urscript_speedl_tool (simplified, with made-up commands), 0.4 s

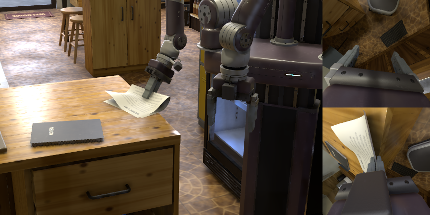R -44 622 1700, -44 81 -39, 61 59 53, 6. L 182 514 1208, 0 100 0, 92 0 -40, 94. Camera 1541, 0 36 93, 100 0 0

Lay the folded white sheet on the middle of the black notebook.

right: speedl(in_tool([0.000, -0.033, -0.019, 0.00, 0.00, 0.00]), a=5)
right: rq_move(238)
left: speedl(in_tool([0.000, 0.000, 0.000, 0.00, 0.00, 0.00]), a=5)
left: rq_move(0)
